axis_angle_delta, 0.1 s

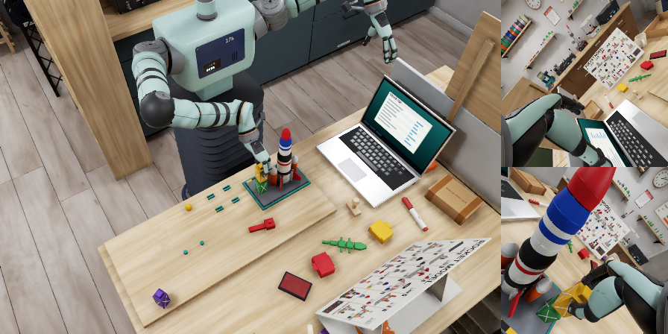R 431 -79 160, 3 -2 -100, 100 -3 3, 24, tips 13 19 105, 18 56 105, 4 56 106. L 438 340 440, 0 0 -100, -100 0 0, 81, tips 13 10 103, 18 -89 104, 3 -90 105. Base. Camera 1097 -550 1254, -51 32 -80, 56 83 -2

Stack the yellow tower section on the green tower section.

right position: 0.0 -0.1 -0.4; gripper: 0.9; thumb: 0.2 2.2 -0.6; index: -0.1 -1.4 -0.4; middle: 0.0 -0.8 -0.3
left position: 0.0 0.0 0.0; rotation: 0.99 0.07 0.10 0.1
base: 0.0 0.0 0.0
